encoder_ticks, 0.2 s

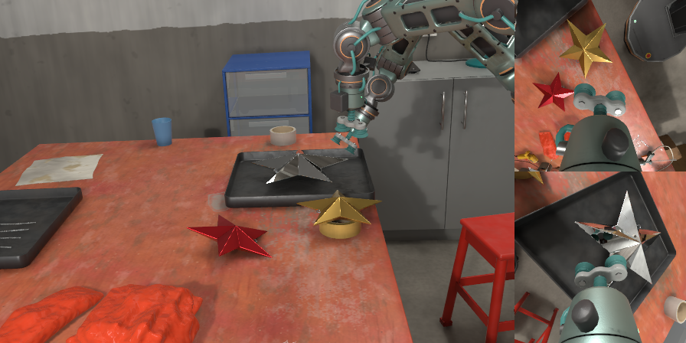R joints 139 4 -42 120 -48 5 86, 527 -398 114, 57 15 -81, 80 -35 49, 40. L joints 143 -4 50 81 43 -59 49, 529 -28 275, 0 -11 -99, -70 71 -8, 40. Torso joints 503. Camera 613 1114 639, 10 -93 -36, -99 -8 -7
3630,2091,1574,3413,1502,2110,3029,40,3672,2004,2619,2966,2537,1380,2605,40,503

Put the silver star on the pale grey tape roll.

3576,2110,1613,3360,1512,2153,3041,40,3673,2005,2619,2968,2537,1380,2605,40,503
